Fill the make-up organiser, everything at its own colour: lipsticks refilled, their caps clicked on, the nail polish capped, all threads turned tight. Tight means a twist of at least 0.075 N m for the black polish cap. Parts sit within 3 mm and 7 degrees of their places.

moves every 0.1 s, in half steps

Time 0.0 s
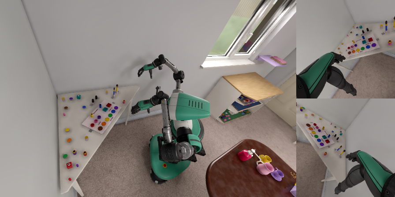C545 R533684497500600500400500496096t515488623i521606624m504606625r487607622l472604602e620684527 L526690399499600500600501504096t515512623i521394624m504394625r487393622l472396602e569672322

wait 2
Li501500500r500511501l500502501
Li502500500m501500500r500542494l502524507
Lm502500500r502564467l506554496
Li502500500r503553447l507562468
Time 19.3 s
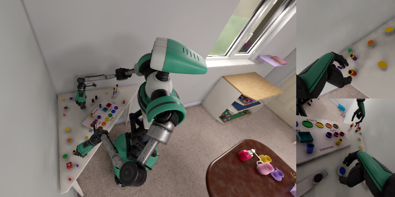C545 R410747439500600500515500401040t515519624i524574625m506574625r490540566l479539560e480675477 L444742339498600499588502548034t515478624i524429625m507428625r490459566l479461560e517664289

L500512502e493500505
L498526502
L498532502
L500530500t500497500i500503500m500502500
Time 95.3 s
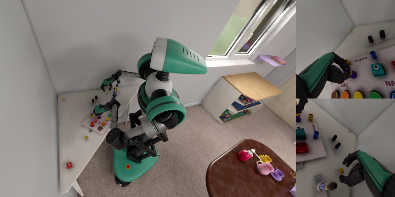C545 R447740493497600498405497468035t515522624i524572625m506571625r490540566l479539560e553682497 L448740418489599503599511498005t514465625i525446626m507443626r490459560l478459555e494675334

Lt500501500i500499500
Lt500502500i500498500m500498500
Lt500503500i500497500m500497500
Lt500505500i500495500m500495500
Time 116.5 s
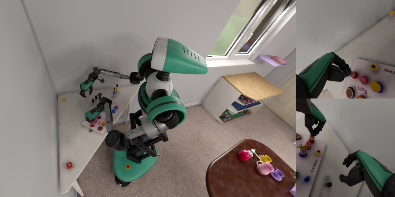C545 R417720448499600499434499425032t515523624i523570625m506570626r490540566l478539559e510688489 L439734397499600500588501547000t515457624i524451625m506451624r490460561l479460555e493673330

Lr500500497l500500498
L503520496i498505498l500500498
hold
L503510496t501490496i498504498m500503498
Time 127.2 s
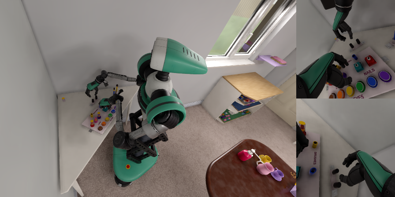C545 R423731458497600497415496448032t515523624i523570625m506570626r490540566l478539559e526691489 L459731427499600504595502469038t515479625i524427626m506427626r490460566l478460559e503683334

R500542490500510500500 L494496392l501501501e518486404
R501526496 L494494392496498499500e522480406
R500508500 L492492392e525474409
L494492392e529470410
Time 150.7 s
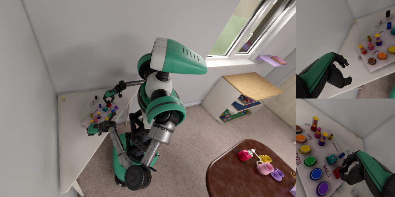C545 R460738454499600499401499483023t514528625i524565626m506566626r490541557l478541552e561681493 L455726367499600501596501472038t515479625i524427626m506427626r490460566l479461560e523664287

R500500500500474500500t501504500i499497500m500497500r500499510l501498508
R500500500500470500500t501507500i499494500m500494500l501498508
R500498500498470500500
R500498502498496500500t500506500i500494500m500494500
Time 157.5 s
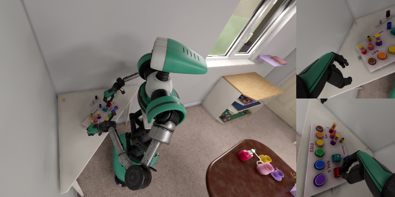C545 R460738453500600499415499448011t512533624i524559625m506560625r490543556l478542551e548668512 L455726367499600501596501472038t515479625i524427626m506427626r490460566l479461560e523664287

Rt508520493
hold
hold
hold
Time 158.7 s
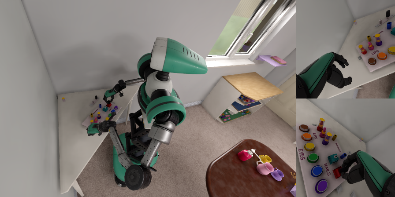C545 R460738454499600499403499476011t512533624i524558624m506560625r490543556l478542551e558677500 L455726367499600501596501472038t515479625i524427626m506427626r490460566l479461560e523664287

R500498500500520500500
R500500500500490500500
Rt512521493i498491497m500488495
hold
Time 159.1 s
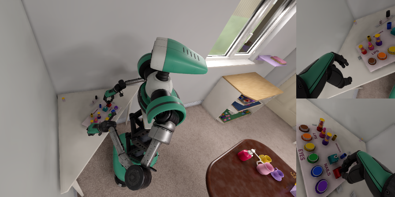C545 R460738454499600499403499474011t512533624i524559625m506560625r490543556l478542551e558677500 L455726367499600501596501472038t515479625i524427626m506427626r490460566l479461560e523664287

hold
hold
R500500500500508500500
R500500500500516500500
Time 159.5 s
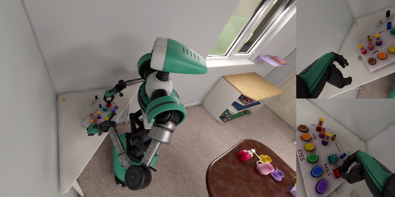C545 R460738454499600499403499477011t513533624i524559625m507560625r490543556l478542551e558677499 L455726367499600501596501472038t515479625i524427626m506427626r490460566l479461560e523664287

R500500500500520500500
R500500500500520500500t512521492i497490496
hold
R500500500500506500500
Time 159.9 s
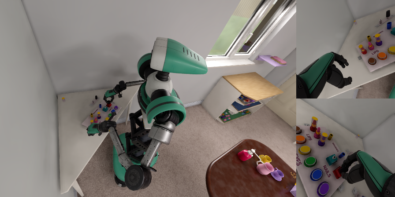C545 R460738454499600499401499487011t511533624i523558625m507560625r490543556l478542551e561681493 L455726367499600501596501472038t515479625i524427626m506427626r490460566l479461560e523664287

Rt514522492m499488494
R500500502
hold
hold
R500500500502486500500t508511497i499495499m499494498
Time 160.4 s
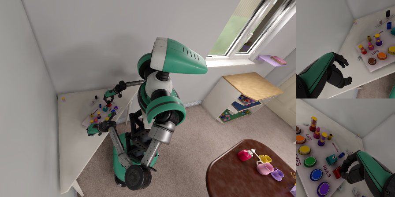C545 R460738454499600499401499487011t512533624i523559625m507560625r490543556l478542551e561681493 L455726367499600501596501472038t515479625i524427626m506427626r490460566l479461560e523664287

R500500500500472500500t499500500i500499500m500500501
R500500502500478500500t500499500i500501500m500501500
Rt499499500i500501500m500502500
Rt500499499i500502499m500503499
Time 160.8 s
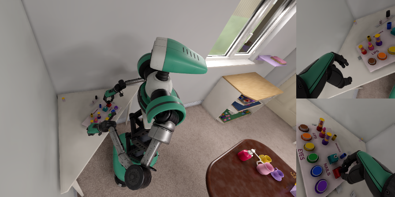C545 R460738454499600499403499474016t512531625i524561625m507562626r490543556l478542551e558677499 L455726367499600501596501472038t515479625i524427626m506427626r490460566l479461560e523664287

Rt500498500i500503500m500503500
Rt502493500i500509500m500507500r500500503l501498502
R500496500t502497500i500504500m500502500l501498503
R500484500t502495500i500506500m500505500r500499503l501497504
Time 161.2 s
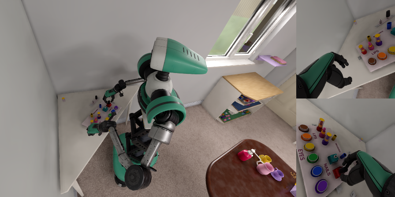C545 R460738454499600499403499474026t513526624i524567625m507567625r490542559l479540553e558677499 L455726367499600501596501472038t515479625i524427626m506427626r490460566l479461560e523664287

R498468502t502498500r500497504l500499505
R484454507500496500500r500498504
R466450515500492500500t501499500
R439462528498488502500r500500502l501500502
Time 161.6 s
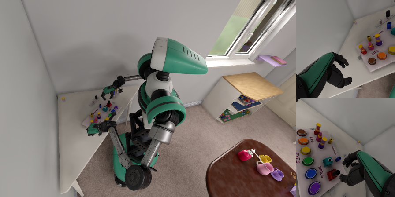C545 R457730455499600499404499471030t515524624i524570625m507570625r490540563l478539557e555675503 L455726367499600501596501472038t515479625i524427626m506427626r490460566l479461560e523664287

R418478538498484502500m499500500r500500502
R409492542500480502500r500500502l501500502
R409502542499480504500r500500502l500500501
R416520539499484504500r500500502
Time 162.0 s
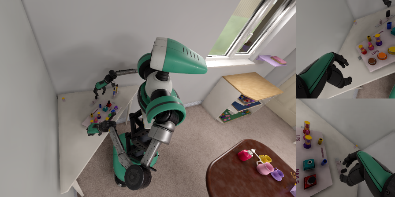C545 R437728464497600498410497457031t515524624i524570625m506570625r490540565l479539559e537671512 L455726367499600501596501472038t515479625i524427626m506427626r490460566l479461560e523664287

R427534536499486504500
R454542523500490502500
R479540510
R496528501
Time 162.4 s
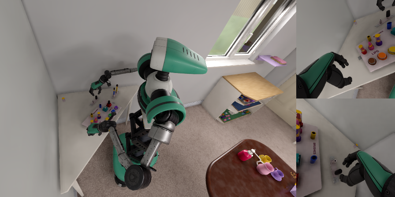C545 R428736468497600498412496452031t515524624i524570625m506570625r490540566l478539560e527672512 L455726367499600501596501472038t515479625i524427626m506427626r490460566l479461560e523664287

R500514498
hold
hold
hold
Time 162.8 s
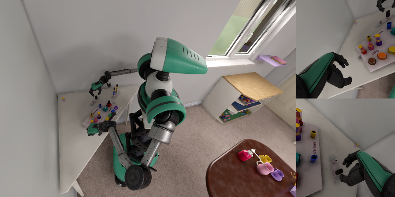C545 R428737468497600498412496452031t515524624i524570625m506570625r490540566l478539560e527673511 L455726367499600501596501472038t515479625i524427626m506427626r490460566l479461560e523664287

R502512498
R502524498
R502530498
R500528500t500502500i500498500m500497500
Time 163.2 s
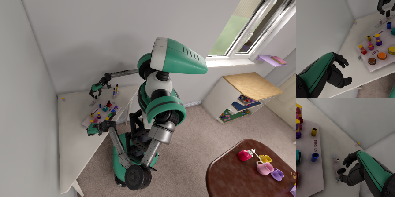C545 R428741468497600498412496452031t515524624i524570625m506570625r490540566l478539560e527674510 L455726367499600501596501472038t515479625i524427626m506427626r490460566l479461560e523664287

R500522498t500505500i500496500m500495500
R500514500m500495500
R500506500t500504500i500496500m500495500
Rt500504500i500496500m500495500
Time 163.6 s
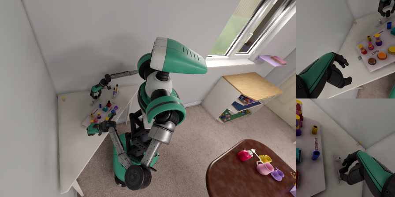C545 R428744468497600498412496452020t515529624i524565625m506564626r490540566l478539560e527675509 L455726367499600501596501472038t515479625i524427626m506427626r490460566l479461560e523664287

Rt500504500i500496500m500495500
Rt500504500i500496500m500495500
Rt500499500i500496500m500499499
R500498500i500496500m500500499
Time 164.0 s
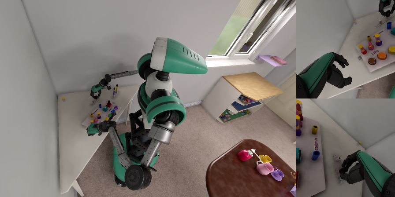C545 R428744468497600498412496452015t515530625i524561625m506561626r490540566l478539560e527675509 L455726367499600501596501472038t515479625i524427626m506427626r490460566l479461560e523664287

R500484500i500496500
R502468500500498500500i500495500
R508454491500496500500t501505499i500499500m500498500
R521446480500492500500t501510498i499498499m500496499r500500497l500501498
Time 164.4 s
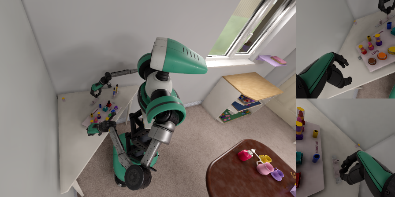C545 R429737467497600498413496451015t515530624i524558626m506560625r490540566l478539559e527673511 L455726367499600501596501472038t515479625i524427626m506427626r490460566l479461560e523664287

R540446457500486500500m500497499l501500497
R558456437500478500500i499496498m500497498r500500497l501501497
R569468427498474500500t501509497i499495498m500496498r500500497l501501497
R573480424498472498500t501511497i499494498m500495498r500500497
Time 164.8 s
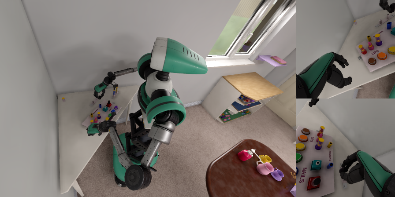C545 R442729454496600497422495438013t515532624i524559625m506560625r490540562l479540556e532668514 L455726367499600501596501472038t515479625i524427626m506427626r490460566l479461560e523664287

R571488423500472498500t501513496i499494498m500494498l500500498
R566494428500474500500t501514496i499493498r500500497l500500498e513506495
R550506445498482500500t500510497i499494498m500495498l500500498e512512492
R532516466498490500500r500501497l500501498
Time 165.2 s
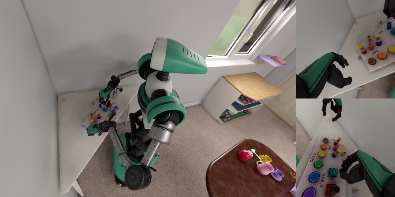C545 R454729440497600497433496426012t515532624i524559625m506560625r490540559l479540553e534669514 L455726367499600501596501472038t515479625i524427626m506427626r490460566l479461560e523664287

R513516486500494500500l500501498
R503508496r500501498
Ri499495498r500501499l500501498
hold
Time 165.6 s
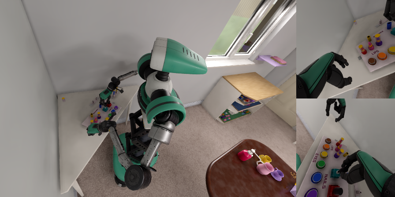C545 R455730439497600497434496425012t515532624i524558625m506560625r490541557l478541551e534669514 L455726367499600501596501472038t515479625i524427626m506427626r490460566l479461560e523664287

hold
Rr499501499
R500500500
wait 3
R500500498500500498500
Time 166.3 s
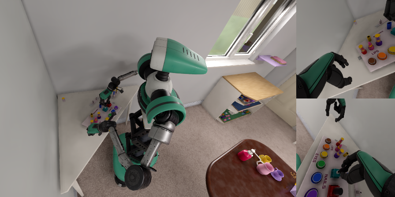C545 R455730439497600497434496425012t515532624i524559625m506560625r490542556l478542550e534669514 L455726367499600501596501472038t515479625i524427626m506427626r490460566l479461560e523664287

R500502498501500496500
R500506498
R500508498502500498500
R500510498
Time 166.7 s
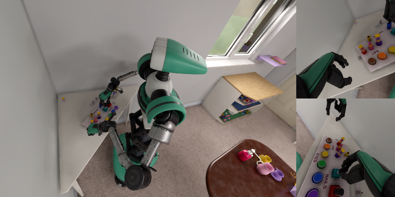C545 R455732439499600498434498425012t515532624i524559625m506560625r490542556l478542550e534670513 L455726367499600501596501472038t515479625i524427626m506427626r490460566l479461560e523664287

R500512500
R500512500
R500512500
R502510500
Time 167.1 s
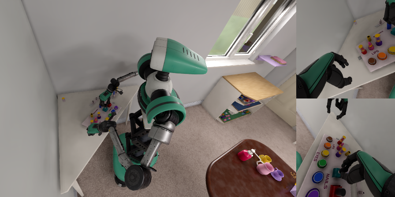C545 R455735439499600498434498425012t515532624i524559625m506560625r490542556l478542550e534671512 L455726367499600501596501472038t515479625i524427626m506427626r490460566l479461560e523664287

R502510500
R500512500
R500508500
R500504500
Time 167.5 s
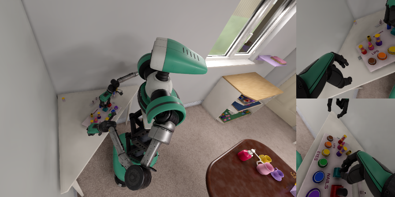C545 R455736439499600498434498425012t515532624i524559625m506560625r490542556l478542550e534672512 L455726367499600501596501472038t515479625i524427626m506427626r490460566l479461560e523664287

hold
hold
R500500500500524500500
R500500500500552500500
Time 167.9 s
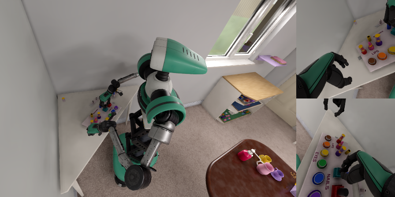C545 R455737439499600498426498433012t514532624i524558625m506560625r490542556l478542550e536674510 L455726367499600501596501472038t515479625i524427626m506427626r490460566l479461560e523664287

R502500498500576500500t502511497m500494498r500501500e593572407
R500500500500592500500t503512496m499494497
R500500500500602500500t503514496i498495498m499493497
R500502500502602500500i498494498m499492496e560554349
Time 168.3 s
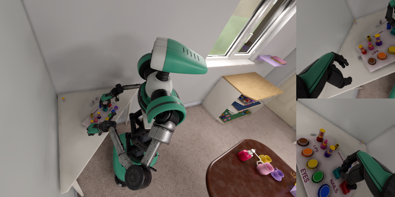C545 R455737440498600497400498493012t515532624i524559625m506560625r490543556l478542550e554688486 L455726367499600501596501472038t515479625i524427626m506427626r490460566l479461560e523664287

R500502500502602498500e514536397
R500502502502602498500e471528445
R502502502502602500500m500493497e441528469
R502502502502600500500t501510497i499495498m500495498e423528476
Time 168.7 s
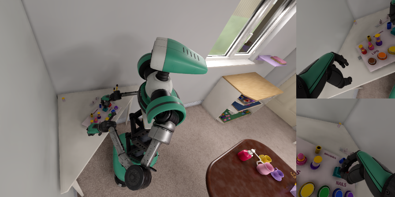C545 R455737440498600499416499554012t515532624i523559625m505560624r490543556l478542550e551695471 L455726367499600501596501472038t515479625i524427626m506427626r490460566l479461560e523664287

R502502502502582498500t500503499i500498499m500498499e426522480
R502500502502554498500t500499500i500501500m500501500e449512481
R500500502500498498500t500499500i500501500m500501500e492498511
R499500504499444496500t500498500i500502500m500502500
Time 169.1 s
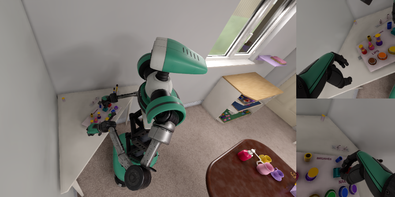C545 R455737440498600500435499576015t515530624i524560625m505561625r490543556l478542550e542698469 L455726367499600501596501472038t515479625i524427626m506427626r490460566l479461560e523664287

R501500504500406498500t500498500i500503500m500503500
R500500502500390500500t500498500
R500498500498382500500e481420649
R498498498498382500500i500501500r500500501l500500501
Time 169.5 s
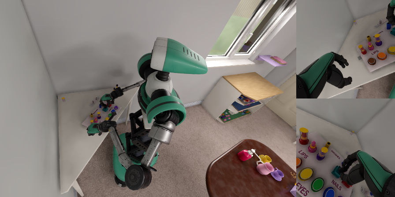C545 R455737440499600500400500507020t515528624i524563625m505564625r490543556l478542550e542687495 L455726367499600501596501472038t515479625i524427626m506427626r490460566l479461560e523664287

R499496496498382500500i500502500m500501500r500497503l500498504
R499496496498384500500l500499503
R498496498498396500500r500497504l501498505
R498496502498412500500r500500506l501500503
